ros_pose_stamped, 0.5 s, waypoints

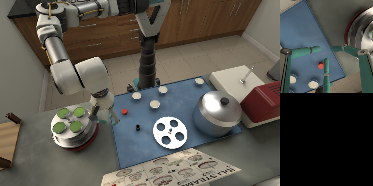R 580 -441 139, 0 -1 -100, -89 -46 1, 32, tips 0 -23 199, 18 11 199, -20 11 199. Base. Camera 922 -424 734, -58 21 -79, 36 93 -1
pose: {position: {x: 0.5796, y: -0.4414, z: 0.1387}, orientation: {x: 0.854, y: -0.521, z: 0.000, w: 0.003}}
gripper: {position: 0.0319}
thumb: {thumb_x: 0.0000, thumb_y: -0.0231, thumb_z: 0.1988}
index: {index_x: 0.0183, index_y: 0.0108, index_z: 0.1987}
middle: {middle_x: -0.0197, middle_y: 0.0115, middle_z: 0.1986}
base: {forward: 0.0000, left: 0.0000, turn_left: 0.000}

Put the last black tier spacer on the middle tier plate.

pose: {position: {x: 0.6059, y: -0.3193, z: 0.0700}, orientation: {x: 0.853, y: -0.521, z: -0.001, w: 0.000}}
gripper: {position: 0.0364}
thumb: {thumb_x: 0.0000, thumb_y: -0.0246, thumb_z: 0.1996}
index: {index_x: 0.0216, index_y: 0.0123, index_z: 0.1995}
middle: {middle_x: -0.0213, middle_y: 0.0120, middle_z: 0.1995}
base: {forward: 0.0000, left: 0.0001, turn_left: 0.000}
